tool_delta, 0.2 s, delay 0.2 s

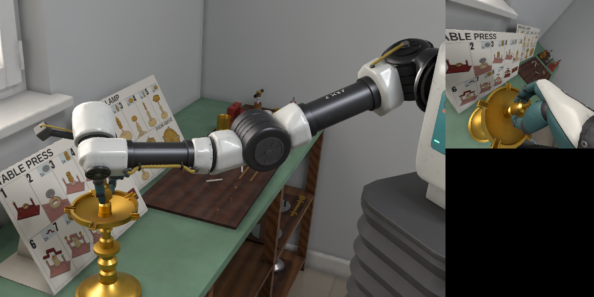R -219 568 994, 0 100 0, 6 0 100, 25, tips 14 26 124, 24 66 125, 6 67 125, -10 42 56, -22 42 51. Base. Camera 834, 2 41 91, 100 -5 0

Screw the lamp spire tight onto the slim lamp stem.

R500499500500499487505t500497500i500503500m500503500r500499500l500500501 B500500500
